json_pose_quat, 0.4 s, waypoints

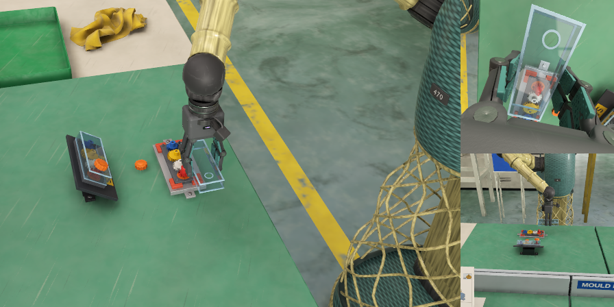R 746 -98 113, 1 0 -100, 100 -4 1, 56. Base. Camera 1098 850 961, -32 -71 -63, -93 37 4
{"arm": {"position": [0.746, -0.098, 0.113], "rotation": [0.002, 0.722, 0.691, 0.002], "gripper": 0.056}, "base": [0.000, 0.000, 0.000]}

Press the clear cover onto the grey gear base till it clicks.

{"arm": {"position": [0.761, -0.210, 0.100], "rotation": [0.006, 0.726, 0.688, 0.000], "gripper": 0.039}}
